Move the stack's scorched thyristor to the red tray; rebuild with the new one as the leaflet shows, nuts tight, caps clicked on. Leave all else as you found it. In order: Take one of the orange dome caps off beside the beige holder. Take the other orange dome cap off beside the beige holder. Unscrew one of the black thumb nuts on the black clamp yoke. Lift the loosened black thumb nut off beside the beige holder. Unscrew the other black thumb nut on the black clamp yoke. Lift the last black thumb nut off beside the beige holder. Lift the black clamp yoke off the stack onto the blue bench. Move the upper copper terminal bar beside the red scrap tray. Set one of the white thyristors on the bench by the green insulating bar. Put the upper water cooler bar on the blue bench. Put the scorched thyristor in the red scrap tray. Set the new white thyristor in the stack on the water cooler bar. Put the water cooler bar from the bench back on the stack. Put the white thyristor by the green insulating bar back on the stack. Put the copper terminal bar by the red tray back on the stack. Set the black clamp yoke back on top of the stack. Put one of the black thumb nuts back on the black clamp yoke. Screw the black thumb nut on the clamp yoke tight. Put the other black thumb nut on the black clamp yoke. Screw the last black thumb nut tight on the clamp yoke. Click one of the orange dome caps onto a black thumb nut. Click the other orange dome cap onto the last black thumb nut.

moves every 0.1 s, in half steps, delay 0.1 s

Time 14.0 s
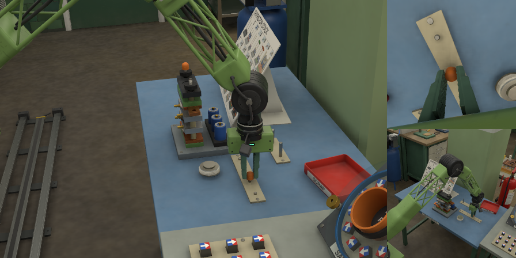C528 R528698545500600500400500496018e452547553

R499510502
R500504500
hold
hold
R500502500500500500517
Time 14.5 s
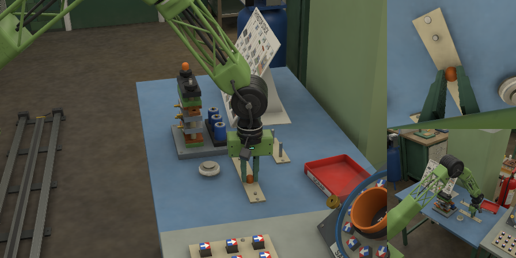C528 R528700545500600500400500496018e453549553

hold
hold
hold
hold
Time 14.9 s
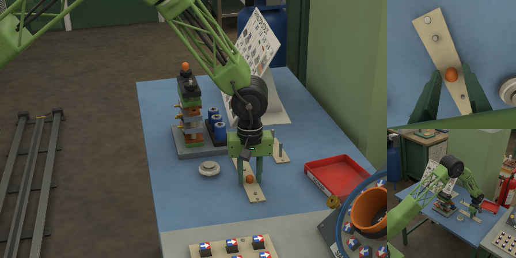C528 R528700545500600500400500496035e454549553

hold
R500486500
R500464500
R498436503500506500500
R494412508500516500500
